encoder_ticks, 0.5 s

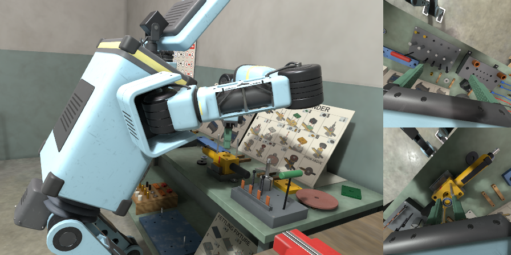R joints 138 39 -98 131 -76 84 -60, 361 -135 120, 0 -1 -100, 50 86 -1, 24. L joints 157 79 -93 122 -64 114 -119, 345 386 255, 0 0 -100, -21 98 0, 110. Torso joints 387. Base. Camera -226 -911 407, 48 84 -24, 88 -48 7
3619,2492,928,3536,1183,3003,1366,24,3831,2945,985,3433,1318,3350,690,110,387,0,0,2048

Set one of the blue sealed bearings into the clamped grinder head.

3601,2490,910,3544,1151,2987,1376,0,3833,2944,986,3433,1319,3352,691,110,386,0,0,2048
